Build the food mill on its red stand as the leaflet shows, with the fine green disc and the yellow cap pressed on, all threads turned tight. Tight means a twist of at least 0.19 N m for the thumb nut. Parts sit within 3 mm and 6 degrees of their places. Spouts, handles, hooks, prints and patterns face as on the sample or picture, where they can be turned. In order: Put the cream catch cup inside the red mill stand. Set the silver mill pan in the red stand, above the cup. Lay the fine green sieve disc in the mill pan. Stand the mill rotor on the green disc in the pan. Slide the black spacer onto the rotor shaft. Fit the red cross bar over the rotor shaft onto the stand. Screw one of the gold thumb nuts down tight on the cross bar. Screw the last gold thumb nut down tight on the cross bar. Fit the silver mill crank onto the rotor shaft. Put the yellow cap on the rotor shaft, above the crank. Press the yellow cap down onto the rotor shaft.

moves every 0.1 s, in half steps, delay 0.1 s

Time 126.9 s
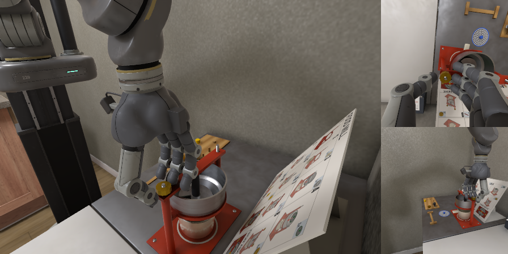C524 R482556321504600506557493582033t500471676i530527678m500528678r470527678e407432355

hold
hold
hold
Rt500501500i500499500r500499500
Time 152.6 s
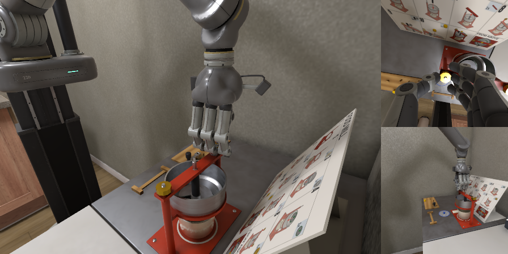C524 R511555355500600501433500426022t500478676i530519677m500524679r470519677e443432402

R499500498498612501500t500511496i500497499m500490497r500497499
R499500498500600500500t500514495i500496499m500489497r500496499
R499500498500582500500t500513495
R499500498498550501500t500511496
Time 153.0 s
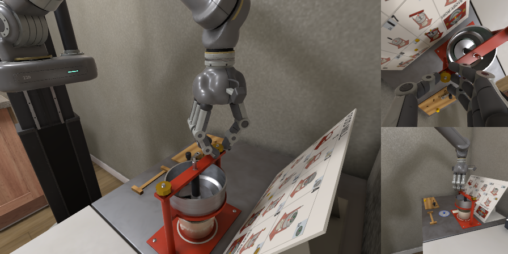C524 R511555355500600500400500497021t500479676i530517676m500524679r470517676e446435409

R497500499498518501500t500509497m500490497r500500501
Rt500507498i500501501r500501501
R497500499500500500500t500506498m500491497r500502500
Rt500505498i500503500m500492497r500502500
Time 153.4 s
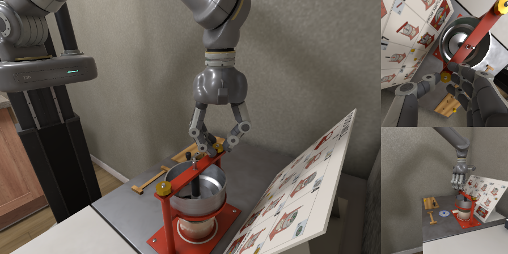C524 R511555355500600500401500512021t500479676i530516677m500524679r470517677e447435410

Rt500504499i500502500m500494498
Rt500502499i500501500m500497499r500500501
Rt500500499i500499500m500501500r500499500
Rt500499500i500501500m500502500r500501500
Rt500497500i500502500m500503500r500503500
Rt500496500i500504500m500504500r500505500
Rt500493500i500507501m500504500r500507501
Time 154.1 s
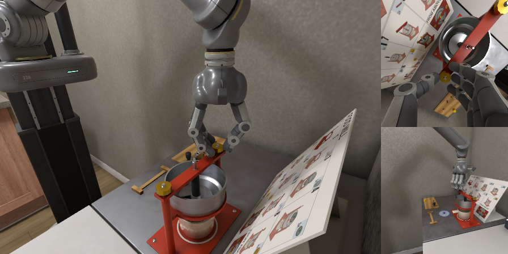C524 R511555355500600500401500512027t500476676i530519677m500526679r470519677e447435410

Ri500507501m500501500r500506501
Rr500505501
Rt500499500
R500498500500498500500i500502500m500499499
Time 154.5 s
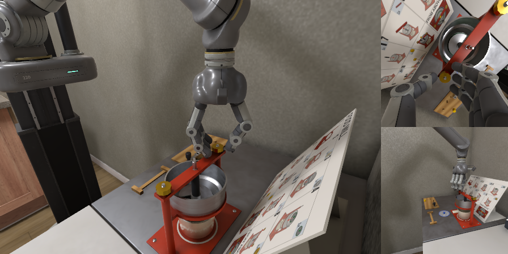C524 R511555355499600500401500512034t500470676i530526678m500528679r470526678e447435410

R498498501500476500500r500501500
R497496499500446500500
R497498499502420499500
R498500501502402499500
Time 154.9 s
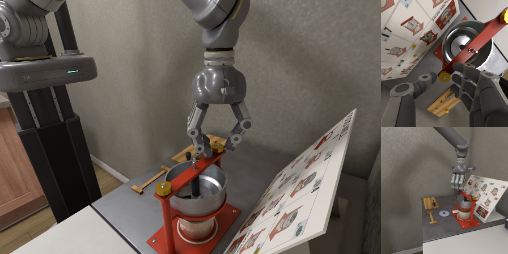C524 R511555355500600500401500484033t500470676i530527678m500527678r470527678e445433406

R500500500500394500500e481486460
R500498500500392500500
R499498498500392500500
R499500498500392500500
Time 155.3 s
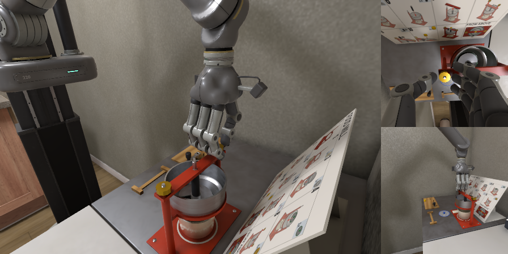C524 R511555355500600500443500418033t500470676i530527678m500527678r470527678e441431398

R500500500500392500500
R500500500500394500500
R500500500501394502500
R498500501501392502500
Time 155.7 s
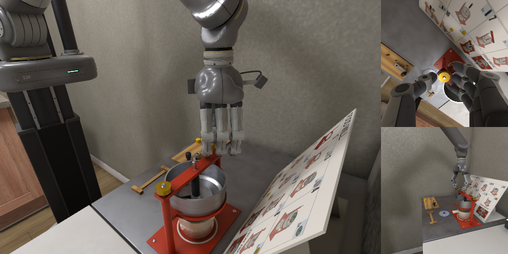C524 R511555355500600499522499403033t500470676i530527678m500527678r470527678e438430391

R500500500502392499500
R499500498502392499500
R499500498500392500500
R500500500500392500500
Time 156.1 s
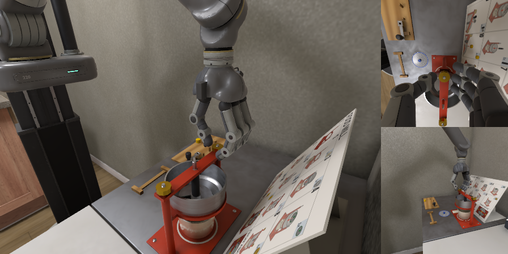C524 R511555355500600500587500451033t500470676i530527678m500527678r470527678e434430384

R498500501501394502500
R498500501501394502500
R500498500500392500500
R502498499500392500500
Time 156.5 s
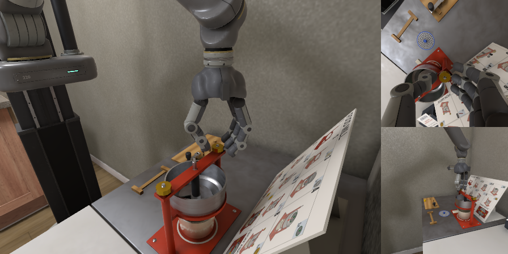C524 R511555355500600500595500531033t500470676i530527678m500527678r470527678e431432378

R500500500500394500500
R500502500500396500500
R500500500500398500500
R500500500500398500500
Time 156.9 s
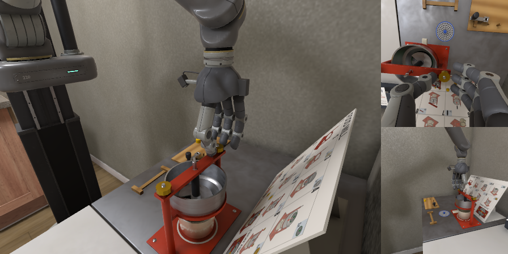C524 R511555355500600500543500590033t500470676i530527678m500527678r470527678e429434372

R500500500500398500500
R498500501501396502500
R497500499501398502500e485518469
R500500500500398500500e474532450
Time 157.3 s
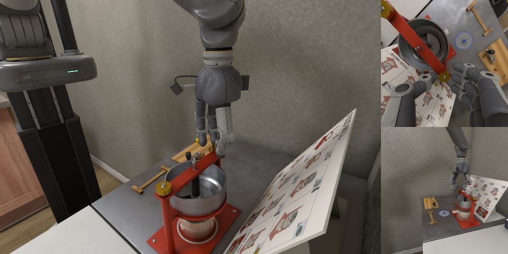C524 R511555355499600500466500594033t500470676i530527678m500527678r470527678e426437367

R500502500500404500500e472544442
R501502497502416499500
R502502499502440499500
R503500501500472500500
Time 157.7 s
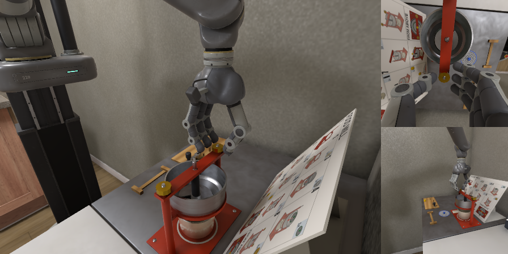C524 R511555355500600500415500552033t500470676i530527678m500527678r470527678e422443359

hold
hold
hold
Rt500505500i500496500m500495500r500495500
R500500500
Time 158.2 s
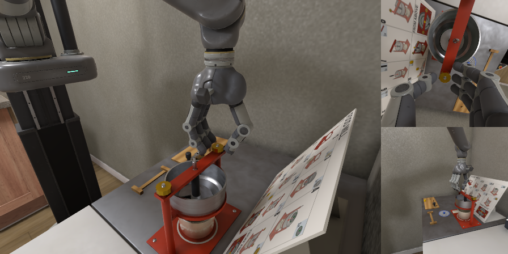C524 R511555355500600500411500546033t500471676i530527678m500527678r470527678e422443359

Rt500505500r500495500
R500500500500506500500t500505500i500496500m500500501r500495500
R500500500500532500500i500496500m500501500e499502498
R499500498500562500500t500501500i500501501m500499500r500499500
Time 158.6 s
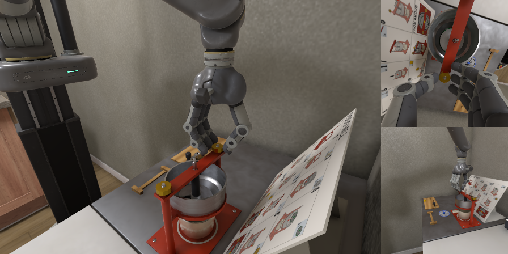C524 R511555355500600500414500551025t500476676i530522678m500525679r470521678e422443359

R497502499500586500500t500506498i500499500m500495499r500498499e519470536
R498500501500600500500t500512495i500496498m500492498r500495498e534446571
R501496502498606501500t500517493i500493497m500490497r500493497e532456567
R500496500500606500500
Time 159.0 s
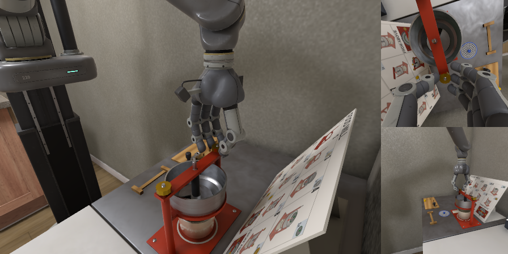C524 R511556354500600500465500594022t500478675i530520677m500524678r470517677e428436369

R498496501499604498500t500516494i500495499m500489497r500495499
R499496503499604498500t500514495m500487496
R501496504500604500500t500512496
R501498504500602500500t500510496
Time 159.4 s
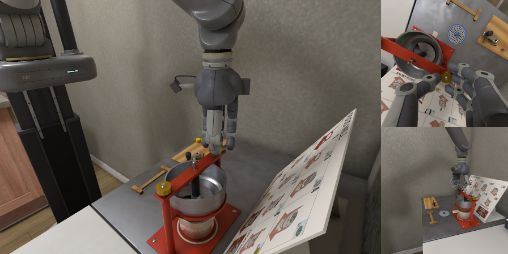C524 R510556354500600500543500590021t500481675i530514675m500526679r470512675e430433375

R502498503500604500500t500508498i500502501m500489497r500502501
R502498503500606500500t500505498i500503501m500491497r500503501
R504498502500608500500t500503499i500504502m500492498r500504502
R503498501500608500500t500503499i500504501m500493498r500504501
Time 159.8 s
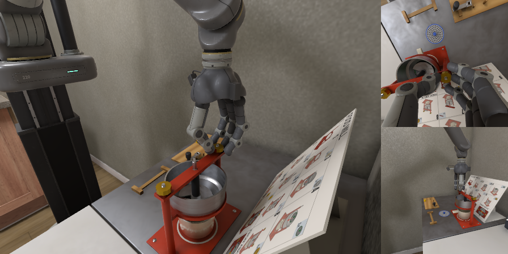C524 R510556355500600500595500531022t500479675i530515676m500525679r470513676e433431381

R503498501500608500500t500503499
R501498502500608500500t500504499
R500500500498610501500t500506498m500493498
R500500500498610501500t500508498i500499500m500492498r500499500
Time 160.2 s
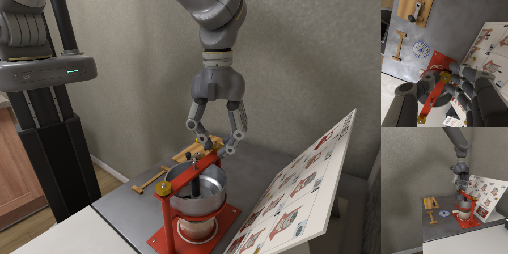C524 R510555355500600500587500451023t500478676i530519677m500524679r470516677e436430388

R500500500500608500500t500509497
R502500499499610498500i500498500r500498500
R502500499500612500500i500499500
R502500499500614500500t500506498m500493498r500499500
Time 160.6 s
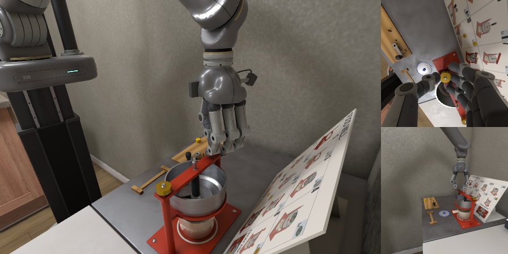C524 R511555355500600500521500402022t500479676i530518677m500524679r470515677e440431395

R501500497498614501500t500505498i500501500r500501500
R499498498498614501500t500503499i500502500m500494498r500502500
R499500498500614500500
R499500498500614500500
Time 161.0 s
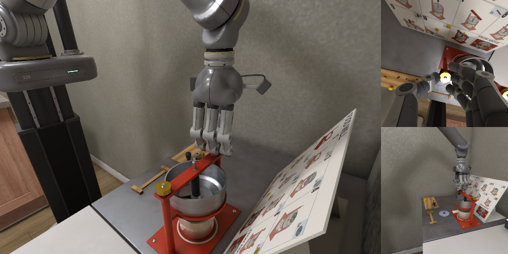C524 R511555355500600500439500421023t500478676i530518677m500524679r470516677e444432403

R499500498498612501500t500506498m500493498
R500500500498600501500t500509497i500498500m500492498r500498500
R500500500500580500500t500510497
R499498498500546500500
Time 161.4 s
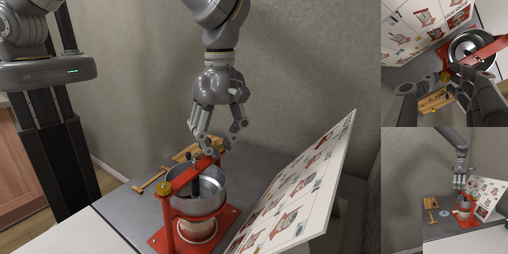C524 R511555355500600500401500489022t500478676i530518677m500524679r470516677e447436410

R497498499500516500500t500507498
Rt500505498i500501500m500493498r500501500
Rt500503499i500502500r500502500
Rt500503499m500495498
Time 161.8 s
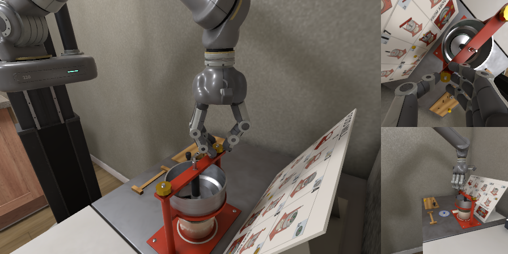C524 R511555355500600500400500503023t500478676i530519677m500524679r470516677e447436411

Rt500501499i500500501m500498499r500500501
Rt500501500i500499500m500501500r500499500
Rt500499500i500501500m500503500r500501500
R500500500t500498500i500503500m500504500r500503500
Rt500496500i500505500m500505500r500505500
Rt500493499i500506500r500510500
Rt500495499i500506500m500500499
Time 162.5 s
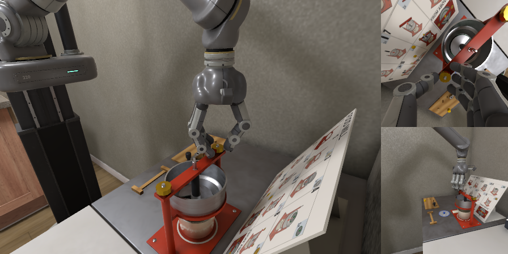C524 R511555355500600500400500502032t500473676i530523677m500529679r470520677e447436411

Rr500507501
Rt500499500i500503501
R500500500500496500500
R498498501500472500500
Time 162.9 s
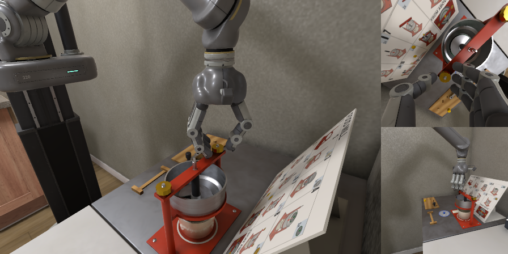C524 R511555355500600500400500501034t500470676i530527678m500528678r470527678e447436411

R497496499500440500500
R497496499500412500500
R497498499500396500500
R500500500500388500500
